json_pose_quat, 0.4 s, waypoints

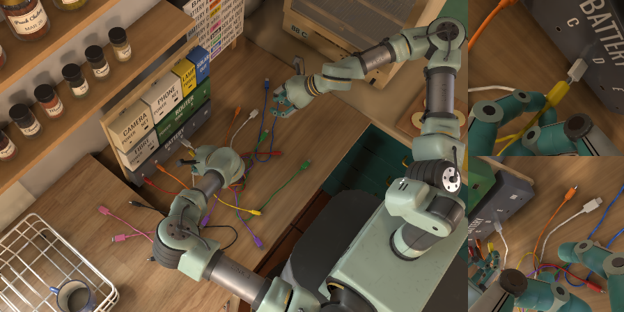R 521 -238 190, 58 28 -76, -69 -33 -65, 32, tips 0 28 103, 19 11 146, -19 11 147. L 611 6 72, 60 -12 -79, 77 -17 61, 15, tips 0 -28 101, 9 -4 145, -8 -3 146. Base. Camera 148 435 1333, 27 -36 -89, -77 -64 2
{"right": {"position": [0.521, -0.238, 0.190], "rotation": [0.291, -0.794, 0.502, -0.183], "gripper": 0.032, "thumb": [0.000, 0.028, 0.103], "index": [0.019, 0.011, 0.146], "middle": [-0.019, 0.011, 0.147]}, "left": {"position": [0.611, 0.006, 0.072], "rotation": [0.250, 0.736, 0.595, 0.205], "gripper": 0.015, "thumb": [0.000, -0.028, 0.101], "index": [0.009, -0.004, 0.145], "middle": [-0.008, -0.003, 0.146]}, "base": [0.000, 0.000, 0.000]}

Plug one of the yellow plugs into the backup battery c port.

{"right": {"index": [0.019, 0.010, 0.146], "middle": [-0.018, 0.010, 0.147]}, "left": {"position": [0.641, 0.039, 0.053], "rotation": [0.211, 0.676, 0.674, 0.212], "gripper": 0.000, "index": [-0.002, -0.003, 0.140], "middle": [0.003, -0.002, 0.140]}}
